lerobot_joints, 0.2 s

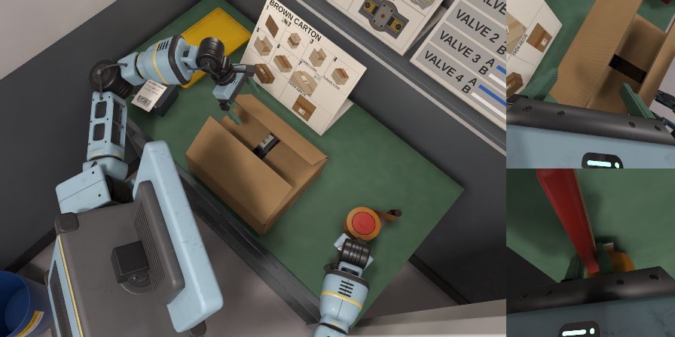R joints 114 18 -96 64 -96 65 23, 686 -101 896, 30 14 -94, -41 91 0, 22. L joints 134 75 -87 99 -70 80 158, 517 389 1114, 36 -39 -85, -74 -67 -1, 110. Torso joints 412. Base. Camera 261 -204 2199, 17 34 -93, 93 -38 3
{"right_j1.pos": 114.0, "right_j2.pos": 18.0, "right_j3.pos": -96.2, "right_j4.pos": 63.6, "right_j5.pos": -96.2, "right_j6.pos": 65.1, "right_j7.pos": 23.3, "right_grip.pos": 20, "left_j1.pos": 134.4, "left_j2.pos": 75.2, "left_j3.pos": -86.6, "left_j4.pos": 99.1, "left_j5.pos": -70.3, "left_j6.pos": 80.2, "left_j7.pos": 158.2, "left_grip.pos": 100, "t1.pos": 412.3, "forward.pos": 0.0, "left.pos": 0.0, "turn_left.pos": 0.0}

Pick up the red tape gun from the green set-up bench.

{"right_j1.pos": 117.4, "right_j2.pos": 18.8, "right_j3.pos": -94.6, "right_j4.pos": 65.1, "right_j5.pos": -94.7, "right_j6.pos": 68.3, "right_j7.pos": 23.5, "right_grip.pos": 0, "left_j1.pos": 134.4, "left_j2.pos": 75.3, "left_j3.pos": -86.6, "left_j4.pos": 99.1, "left_j5.pos": -70.3, "left_j6.pos": 80.2, "left_j7.pos": 158.3, "left_grip.pos": 100, "t1.pos": 412.7, "forward.pos": -0.1, "left.pos": 0.1, "turn_left.pos": 0.0}
